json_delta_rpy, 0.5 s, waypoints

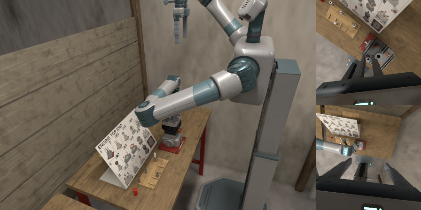R 438 -61 705, 0 0 -100, 0 -100 0, 128. L 436 100 239, 0 0 -100, 71 -70 0, 23. Base. Camera 50 1110 977, 38 -78 -50, -91 -40 -6

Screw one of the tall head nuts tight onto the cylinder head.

{"right": {"position": {"x": 0.1, "y": -0.4, "z": -0.1}, "rotation": {"roll": 0.0, "pitch": -0.1, "yaw": 0.0}}, "left": {"position": {"x": 0.5, "y": 0.0, "z": -0.2}, "rotation": {"roll": 0.0, "pitch": 0.1, "yaw": -22.1}, "grip": 0.00}}
